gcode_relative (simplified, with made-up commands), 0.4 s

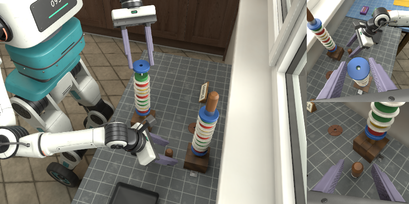R 628 -158 72, 46 45 -77, 70 -71 -1, 68. L 472 -43 331, 39 -51 -76, -79 -61 0, 55. Base. Camera 763 -587 870, -27 59 -76, 91 42 0

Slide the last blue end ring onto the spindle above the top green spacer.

T1 G91 G1 X10.6 Y10.0 Z-34.1 A-0.2 B-0.1 C0.0 S67.7
T2 G91 G1 X0.0 Y-0.4 Z-22.0 A0.2 B0.0 C-5.9 S45.2
